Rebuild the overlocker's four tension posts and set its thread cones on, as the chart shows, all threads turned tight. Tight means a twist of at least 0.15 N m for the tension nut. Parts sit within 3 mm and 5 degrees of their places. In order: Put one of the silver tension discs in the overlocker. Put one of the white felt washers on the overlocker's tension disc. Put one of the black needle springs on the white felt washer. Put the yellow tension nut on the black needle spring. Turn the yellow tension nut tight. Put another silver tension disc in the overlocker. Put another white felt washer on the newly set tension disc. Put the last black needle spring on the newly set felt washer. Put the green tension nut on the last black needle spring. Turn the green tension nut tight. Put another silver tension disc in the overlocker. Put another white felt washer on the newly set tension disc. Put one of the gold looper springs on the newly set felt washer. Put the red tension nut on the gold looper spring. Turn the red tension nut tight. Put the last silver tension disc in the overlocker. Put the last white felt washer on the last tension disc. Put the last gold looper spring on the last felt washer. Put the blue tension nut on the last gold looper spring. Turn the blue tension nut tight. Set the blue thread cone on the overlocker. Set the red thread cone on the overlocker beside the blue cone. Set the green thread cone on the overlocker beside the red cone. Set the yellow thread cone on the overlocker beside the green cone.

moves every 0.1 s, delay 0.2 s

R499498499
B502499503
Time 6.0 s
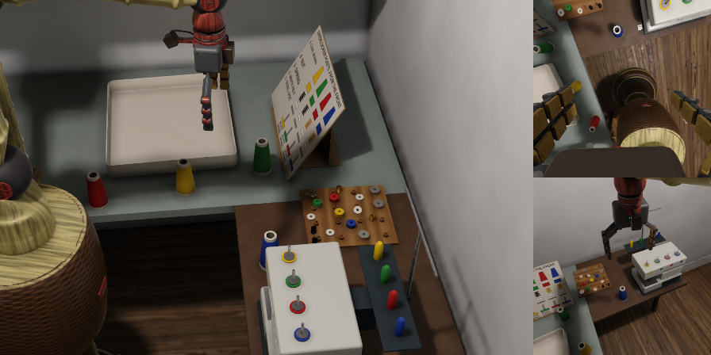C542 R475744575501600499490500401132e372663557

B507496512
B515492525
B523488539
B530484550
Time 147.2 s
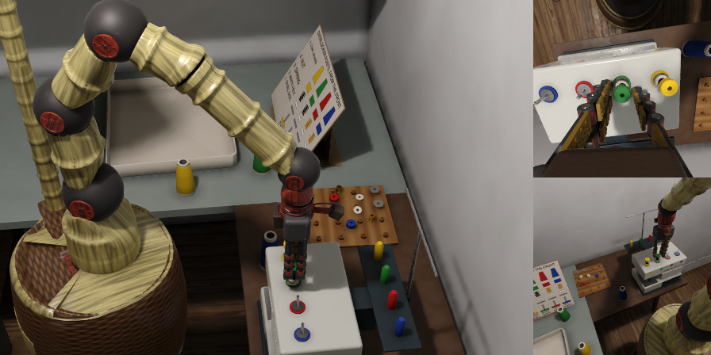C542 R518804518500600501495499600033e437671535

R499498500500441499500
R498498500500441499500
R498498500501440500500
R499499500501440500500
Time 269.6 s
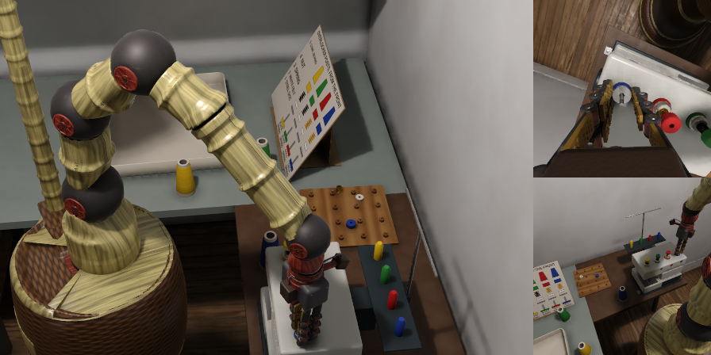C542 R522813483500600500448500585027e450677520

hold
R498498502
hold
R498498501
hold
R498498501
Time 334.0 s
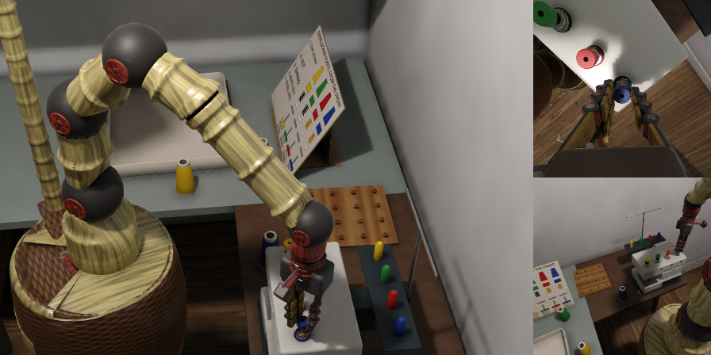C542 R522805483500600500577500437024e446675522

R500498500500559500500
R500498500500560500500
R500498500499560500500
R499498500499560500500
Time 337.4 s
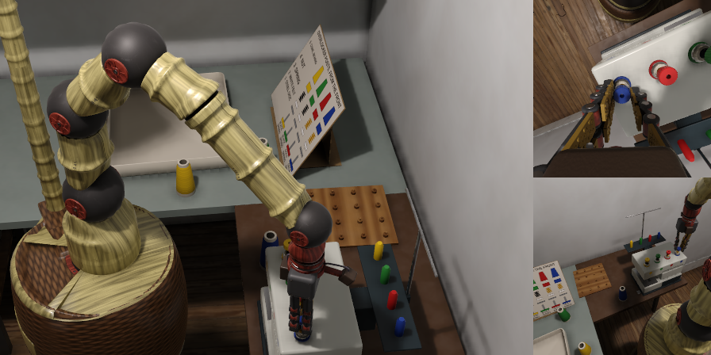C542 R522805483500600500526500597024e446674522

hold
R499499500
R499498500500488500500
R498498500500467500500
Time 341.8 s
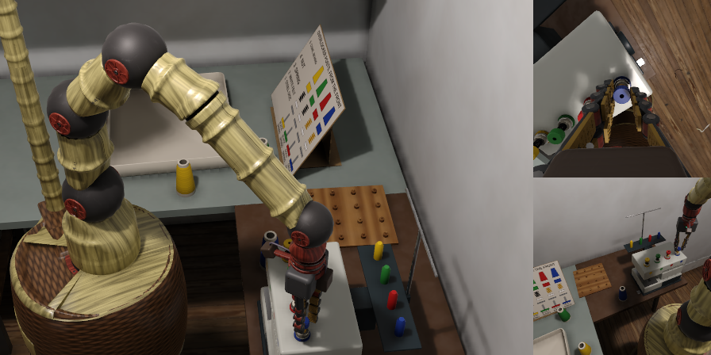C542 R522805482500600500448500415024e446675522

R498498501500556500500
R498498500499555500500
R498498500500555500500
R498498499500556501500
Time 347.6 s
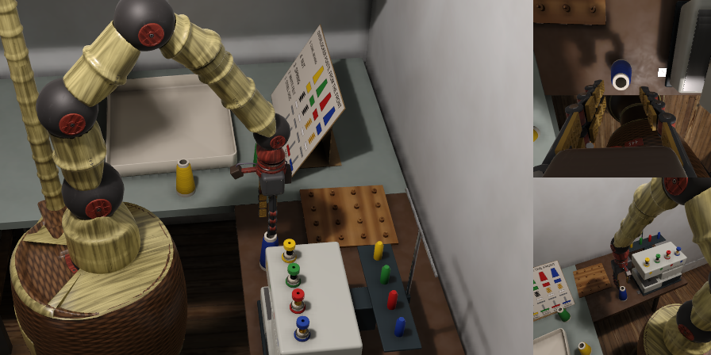C542 R506830576500600500516500401052e446678554

hold
R500499499
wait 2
R500509500
R501520501
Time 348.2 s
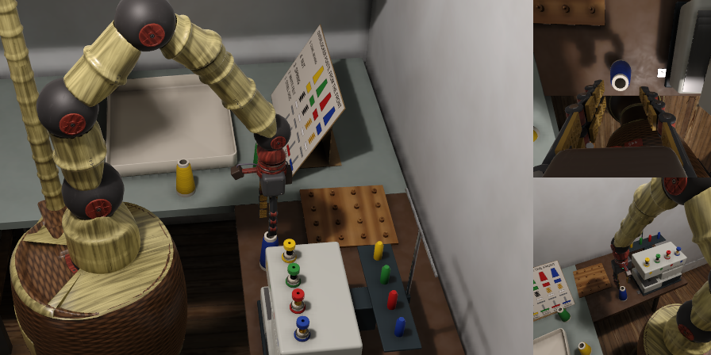C542 R506830576500600500516500401052e447678554

R501526501
R501523500
R499517499
R499511499
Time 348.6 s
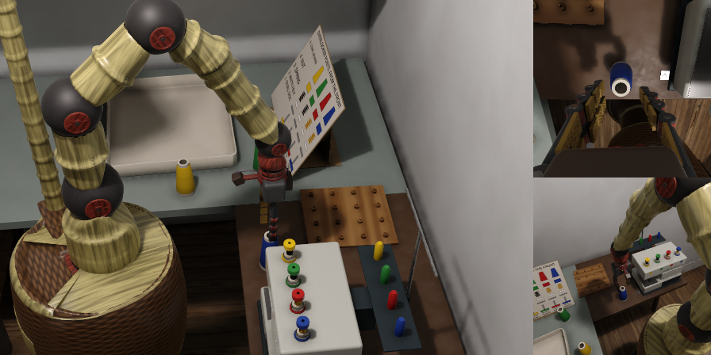C542 R507837576500600500516500401052e452681556

R499505499
hold
hold
R499498499500500500478
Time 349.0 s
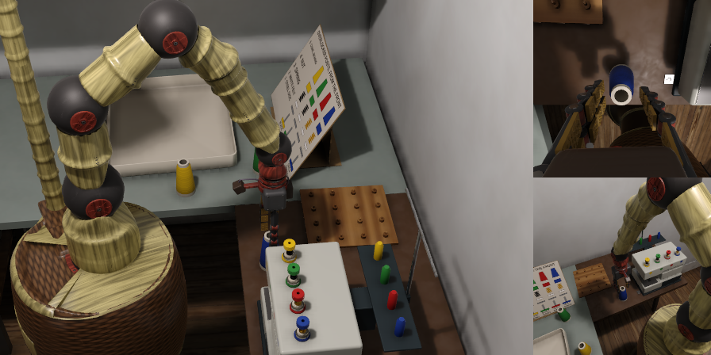C542 R507843576500600500516500401052e456684557

hold
hold
hold
hold
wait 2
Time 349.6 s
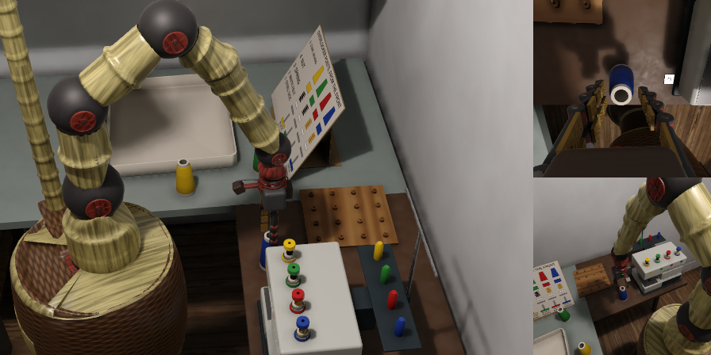C542 R507843576500600500516500401046e456684557

hold
hold
R500499499500500500496
hold
hold
R499499499
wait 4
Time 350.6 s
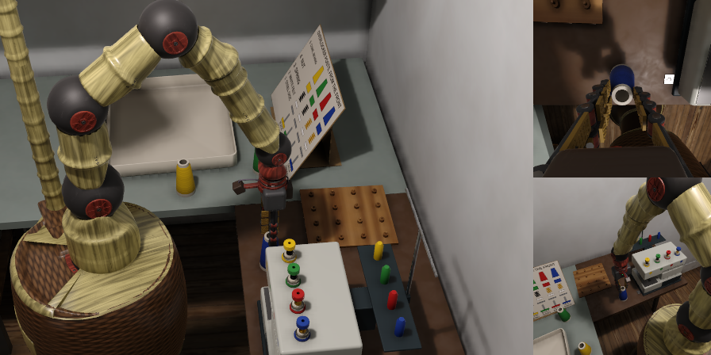C542 R507843576500600500516500401033e456684558

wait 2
R499485499
R499469499
R501452498
R501444496
R504440492501499500500
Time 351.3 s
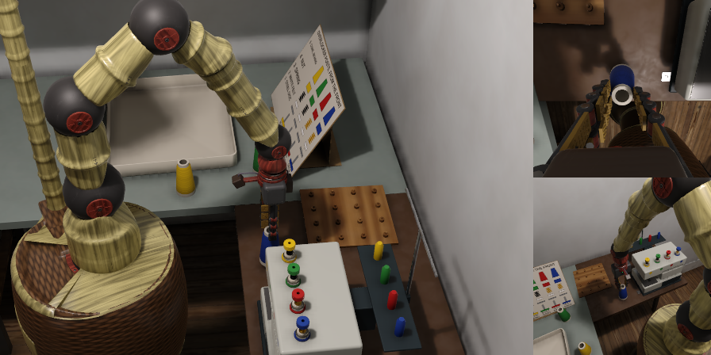C542 R507835576500600500516500401033e452681556

R507441487
R510443481
R512444478
R513444476499499500500
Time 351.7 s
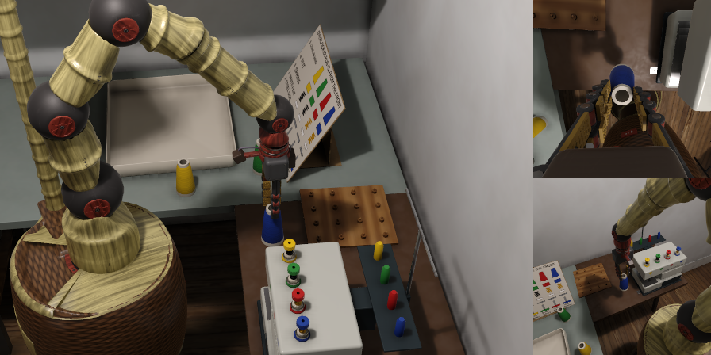C542 R508812573500600501517501401033e437672549

R512444476
R512445475499499500500
R514447472500499500500
R517452466
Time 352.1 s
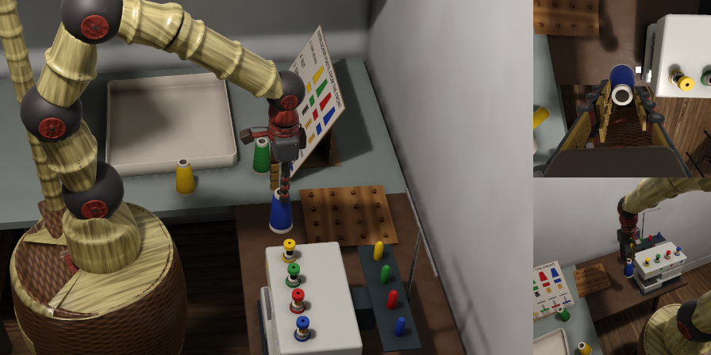C542 R513790563500600500517500402033e426668544

R520459460500499500500
R523473453
R526486449499499500500
R527496446499499500500
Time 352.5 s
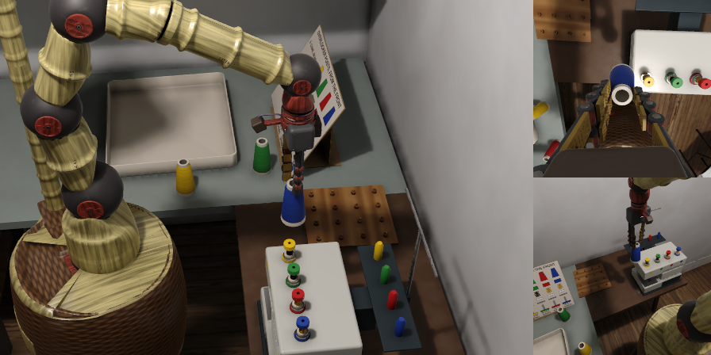C542 R520773550500600501519501402033e422665542

R527499445
R526501445499499499500
R525503445
R525505445499499499500
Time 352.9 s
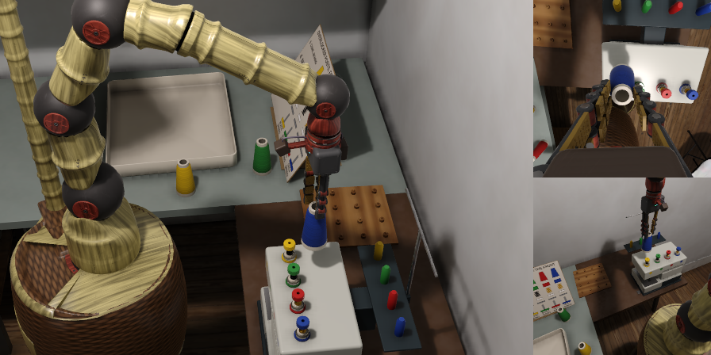C542 R531771528499600501520501402033e432666539

R526506446
R526507446499499500500
R527507447
R532508452499499499500
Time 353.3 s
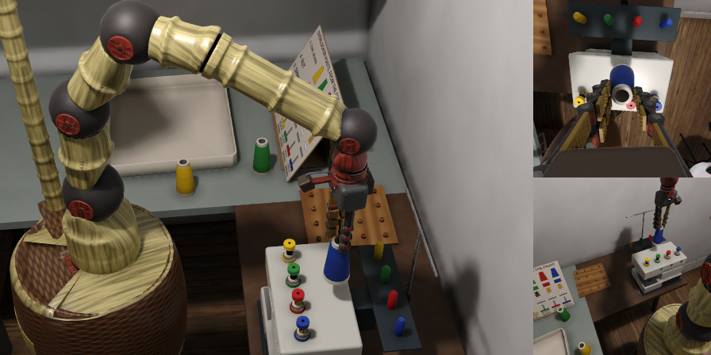C542 R542773506500600501521502402033e444670532

R538508459
R546508475498499499500
R551507491
R546506502
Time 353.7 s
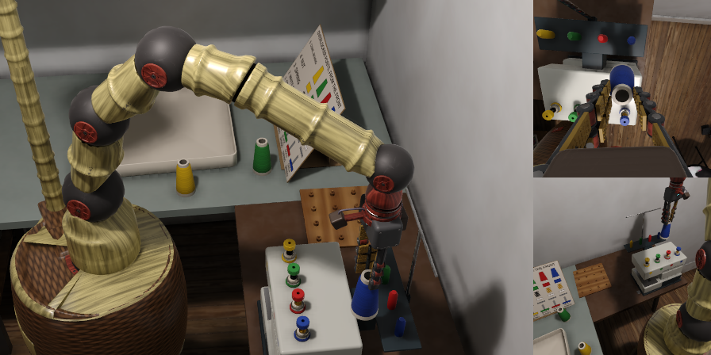C542 R556777488499600501522502402033e460677523

R534504505
R517500503
R504498501
hold
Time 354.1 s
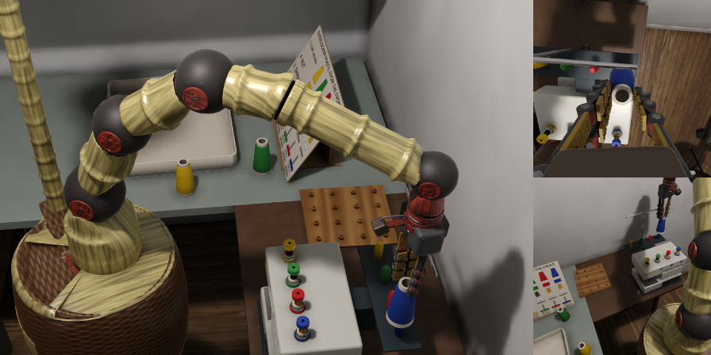C542 R573780488499600500523500403033e475686520

hold
hold
hold
hold
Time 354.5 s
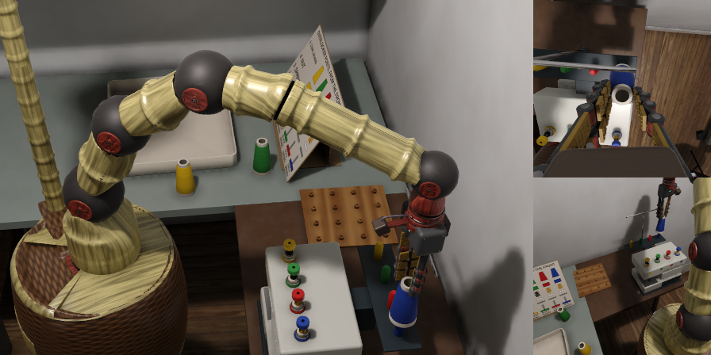C542 R573780488500600500523500403033e475686520

R499497502
hold
hold
hold
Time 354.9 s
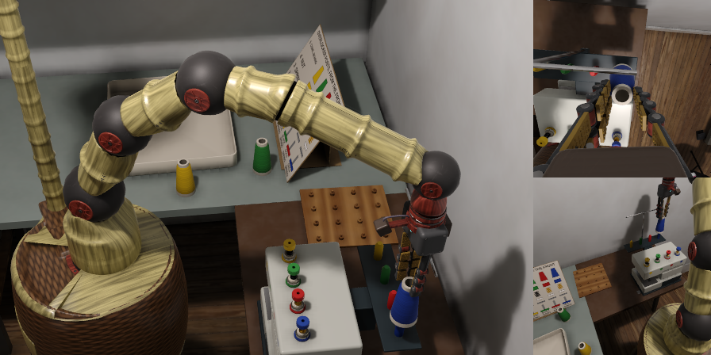C542 R573780488500600500523500403033e476687520

R498501500
R498504500
R498507500
R498509500
R498512501
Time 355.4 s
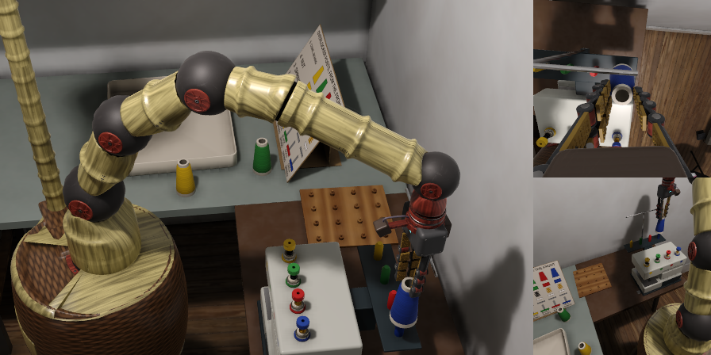C542 R573781488500600500523500403033e476687520

R498515501
R498516501
R498516500
R498516500
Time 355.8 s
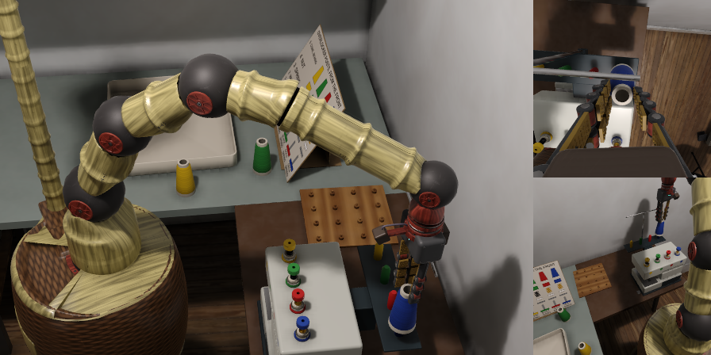C542 R573787488500600500523500403033e477688519

R498515501
R498511501
R498504501
R498501500
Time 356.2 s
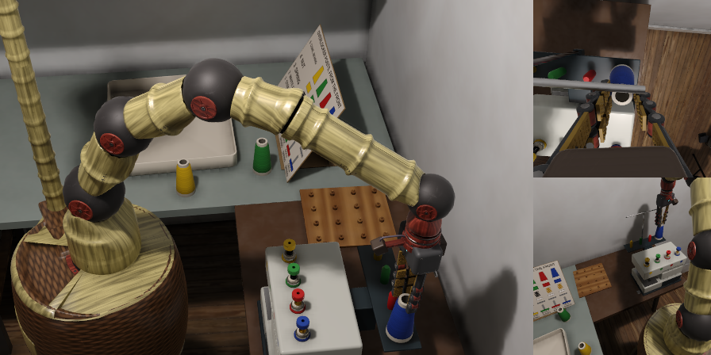C542 R573794488500600500523500403033e479690519

hold
hold
R498502500500500500514
hold
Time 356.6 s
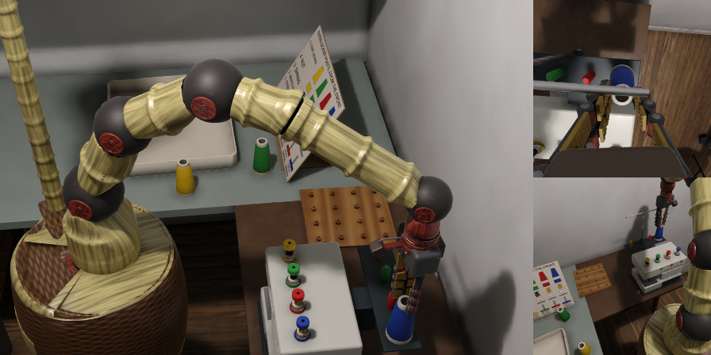C542 R573795488500600500523500403033e479690519

hold
hold
hold
hold
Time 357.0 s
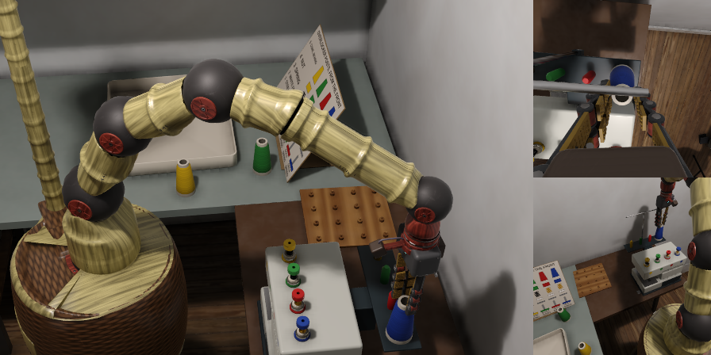C542 R573795488500600500523500403033e479690519

R498497501
hold
hold
hold
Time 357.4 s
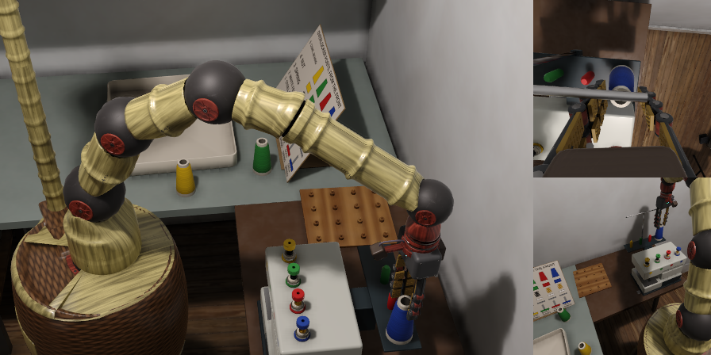C542 R573796488500600500523500403047e479691519

hold
hold
hold
hold
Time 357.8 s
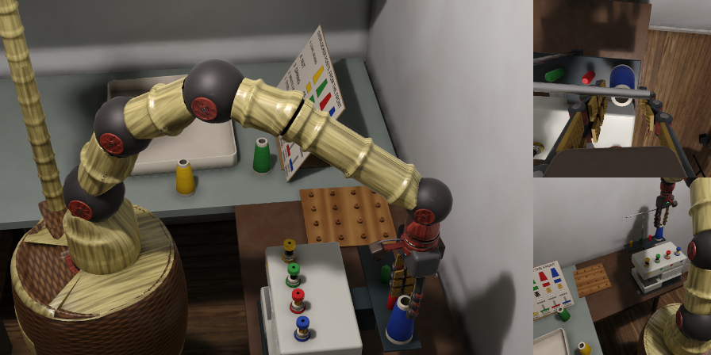C542 R573796488500600500523500403047e479690519

R497497500
hold
hold
hold
R499484501
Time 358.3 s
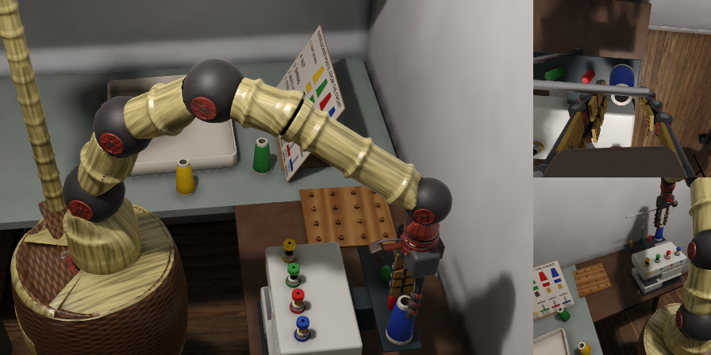C542 R573796488500600500523500403047e479690519

R496471501
R480466499
R461474498
R447485500
R444493507500500500505
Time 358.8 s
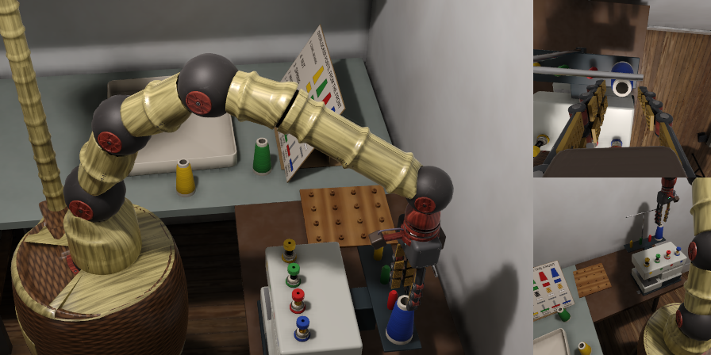C542 R571787488500600500523500403047e474686520

R450501524
R459505539
R466508549
R469508551
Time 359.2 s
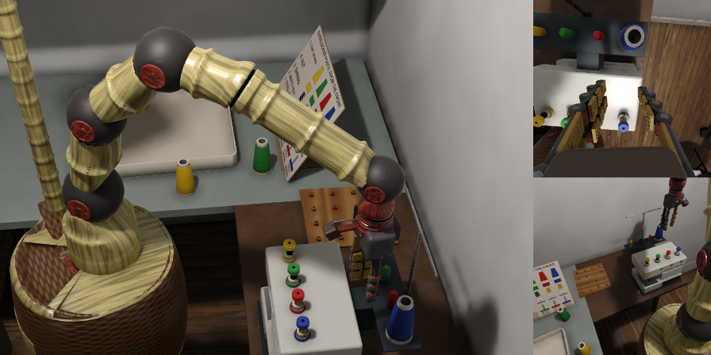C542 R550784491501600500523500403047e457676524

R469507551
R469507550
R468507550
R469507551
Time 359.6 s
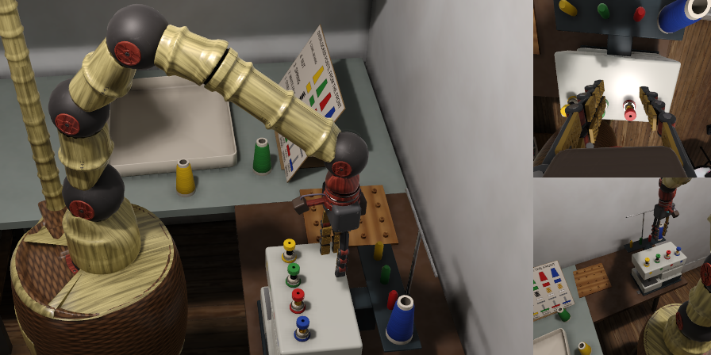C542 R537788511501600499523499403052e445671533

R470507552
R470507552501499501500
R470507551
R469508550
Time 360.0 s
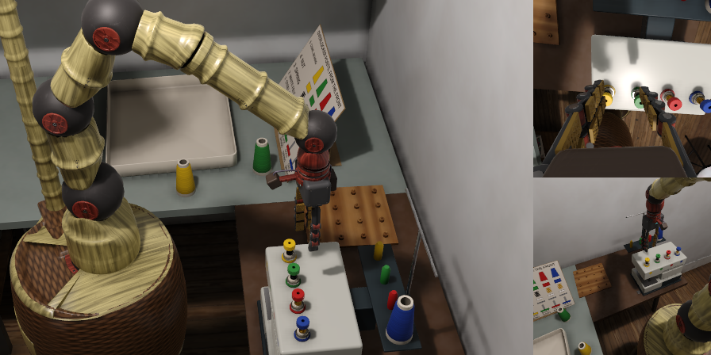C542 R525792532501600499523499403052e435669539

R469508550
R470508551
R470507551
R471508550
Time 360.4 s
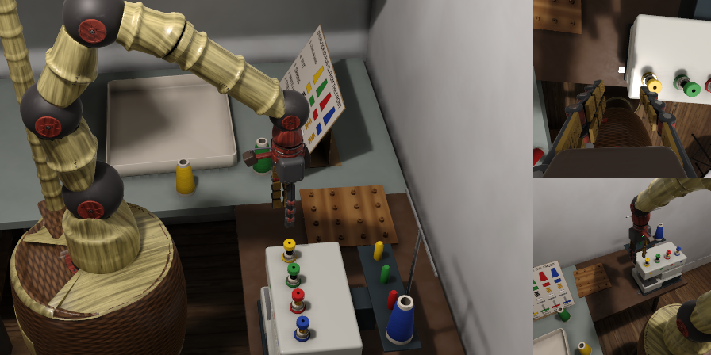C542 R513795552500600499524499403052e426668543

R470508550
R470508550
R469508550
R469508549
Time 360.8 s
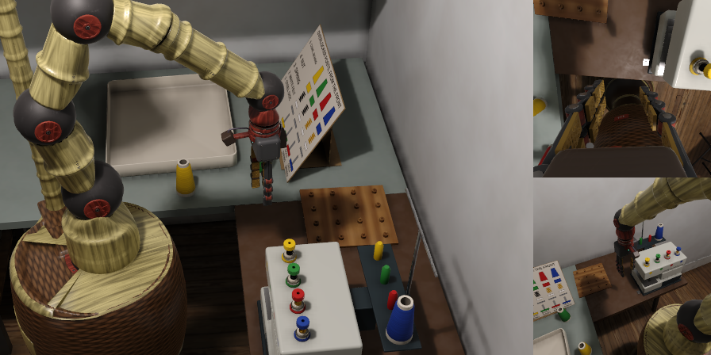C542 R501799573501600499524499403052e422668545

R467508547501500501500
R465508546
R462508544
R460508542
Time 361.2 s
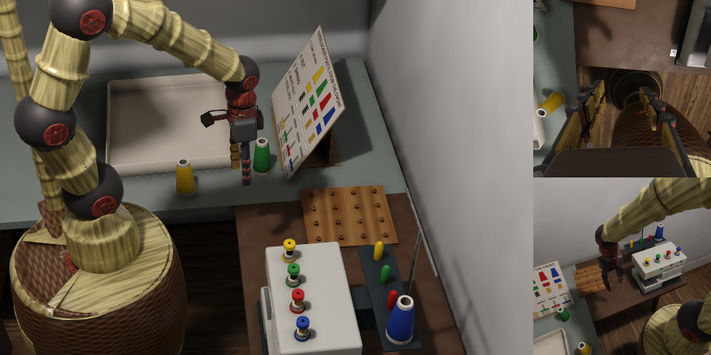C542 R488803593501600499524499403052e421668547

R458508539
R456508537
R453508534
R451508531
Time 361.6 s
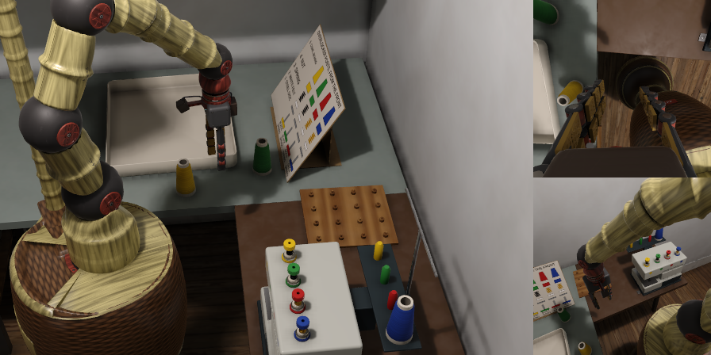C542 R472807611501600499524499403052e420669552

R449508528
R447508525501500501500
R445508521
R444508518501499501500
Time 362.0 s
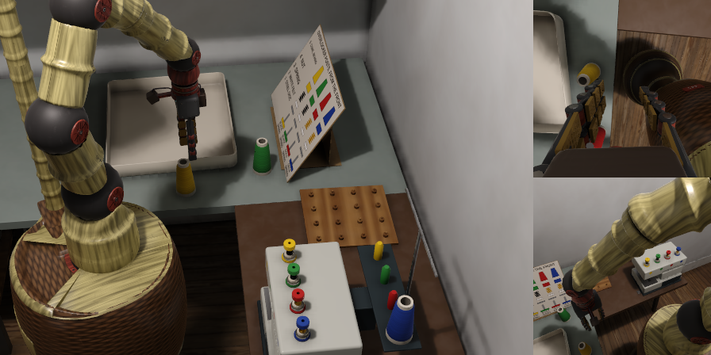C542 R452811624501600499524499403052e418670556

R444508514
R443507511
R442507507
R441508504
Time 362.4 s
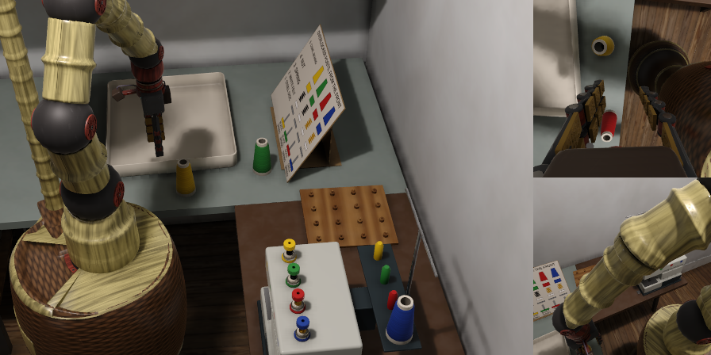C542 R429815632501600499525499403052e415671560

R441509500
R442509498500500501500
R444511495
R449515493
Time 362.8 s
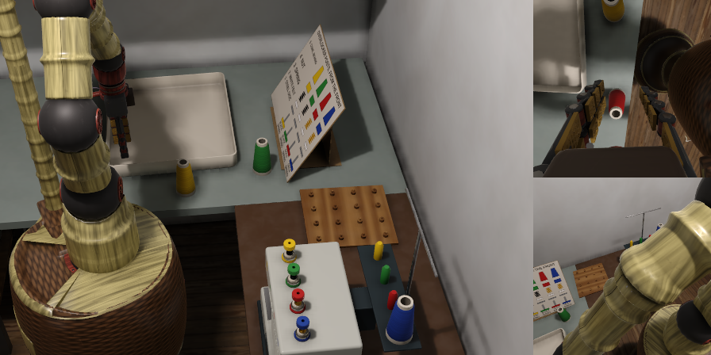C542 R406819634501600500525500403052e409672564

R465521493e485507521
R482523496e489509522
R495515499e494507516
Re498504507
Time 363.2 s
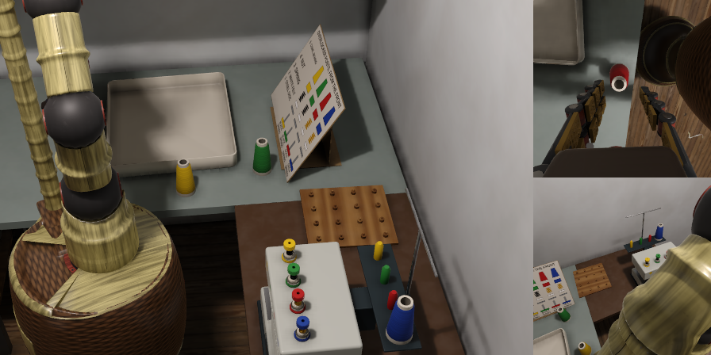C542 R386825631501600500525499403052e403674569

R500498499
hold
hold
hold
